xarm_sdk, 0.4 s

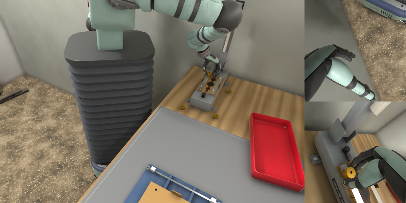R 452 -99 839, -1 1 -100, 98 -21 -1, 29, tips 13 19 105, 20 60 106, 5 60 106. L -102 383 500, -68 30 -67, -70 0 71, 81, tips 13 10 103, 18 -89 104, 3 -89 105. Base. Camera -2 -906 1366, 15 75 -64, 98 -17 3
right.set_servo_cartesian([451.5, -98.8, 839.0, -179.6, -0.2, 77.8])
right.set_gripper_position(302)
right.move_thumb(13.1, 18.7, 104.6)
right.move_index(20.2, 59.9, 105.9)
right.move_middle(5.1, 60.0, 105.7)
left.set_servo_cartesian([-102.3, 383.1, 500.0, 133.0, 12.3, -102.5])
left.set_gripper_position(850)
left.move_thumb(12.7, 10.3, 103.3)
left.move_index(17.8, -89.0, 104.3)
left.move_middle(3.4, -89.5, 105.3)
base.move(0.0, 0.0, 0.0)

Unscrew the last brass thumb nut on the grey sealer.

right.set_servo_cartesian([450.1, -94.3, 838.5, -179.8, -0.2, 47.9])
right.move_thumb(13.4, 18.7, 104.6)
right.move_index(20.1, 59.8, 105.9)
right.move_middle(5.1, 60.1, 105.7)
left.set_servo_cartesian([-102.1, 383.3, 499.9, 133.0, 12.3, -102.5])
base.move(0.1, 0.0, 0.0)
